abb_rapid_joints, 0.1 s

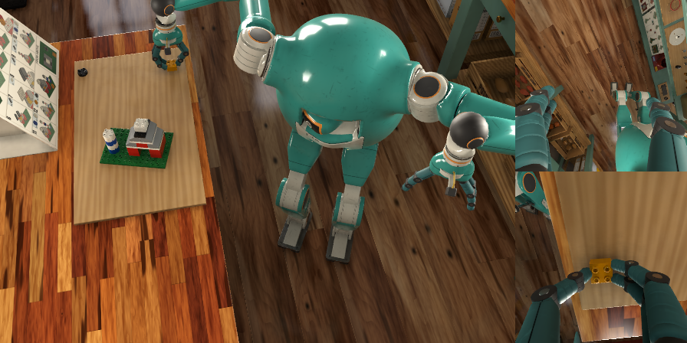R joints -50 20 83 130 89 -100 28, -28 -552 834, 2 -4 -100, 43 -90 4, 25, tips 0 -21 145, 12 21 146, -12 21 146. L joints 105 95 -33 121 -58 115 -27, 371 296 1032, 1 0 -100, 0 -100 0, 126, tips 0 75 145, 12 -74 147, -12 -74 147. Torso joints 349. Base. Camera 1152 112 2158, -53 -17 -83, -29 96 -1
T_ROB_R: MoveAbsJ [-50.3,20.2,83.5,129.9,88.7,-99.8,27.7], vmax, fine, tool0;
T_ROB_R: g_MoveTo 25.3;
T_ROB_R: Set_thumb [0.0,-21.1,144.6];
T_ROB_R: Set_index [11.5,21.3,146.0];
T_ROB_R: Set_middle [-11.5,21.4,146.2];
T_ROB_L: MoveAbsJ [104.9,94.6,-32.7,120.8,-58.3,115.2,-27.1], vmax, fine, tool0;
T_ROB_L: g_MoveTo 126.1;
T_ROB_L: Set_thumb [0.0,75.1,145.4];
T_ROB_L: Set_index [11.5,-74.0,146.6];
T_ROB_L: Set_middle [-11.5,-74.0,146.6];
Set_torso [348.5];
Set_base [0.0,0.0,0.0];

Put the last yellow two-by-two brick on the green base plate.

T_ROB_R: MoveAbsJ [-50.9,20.5,84.3,129.8,89.7,-100.0,27.9], vmax, fine, tool0;
T_ROB_R: g_MoveTo 10.4;
T_ROB_R: Set_thumb [0.0,5.3,132.2];
T_ROB_R: Set_index [11.5,-0.6,138.1];
T_ROB_R: Set_middle [-11.5,-0.6,138.2];
Set_base [0.1,0.1,0.0];
